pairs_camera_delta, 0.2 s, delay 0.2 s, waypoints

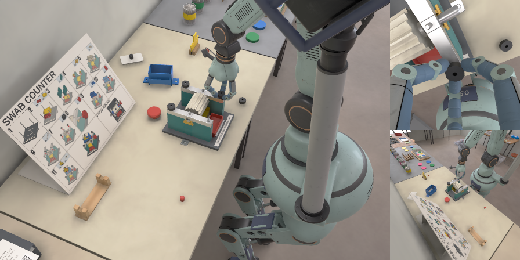R 87 -122 1265, -3 64 77, 98 -13 14, 20, tips 0 -18 146, 15 9 146, -16 9 145. Base. Camera 1013, 2 -64 -77

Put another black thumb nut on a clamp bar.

position x=+1 y=+1 z=+1 rotation rx=-0.7 ry=+17.1 rz=+20.2 grip=-15 thumb thumb_x=-1 thumb_y=+13 thumb_z=-6 index index_x=-18 index_y=-6 index_z=-9 middle middle_x=+19 middle_y=-11 middle_z=-11 | base forward=+0 left=+0 turn_left=+0.0
